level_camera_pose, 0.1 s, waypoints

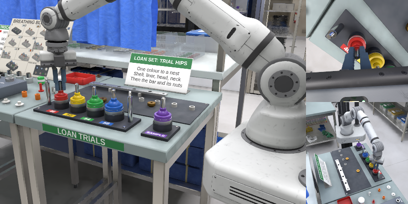R -309 277 965, -1 100 1, 92 1 38, 11. Camera 359, 1 32 95, 100 -2 0
R423569491499600501592501538011

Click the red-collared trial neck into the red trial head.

R423569491500600500592500538024
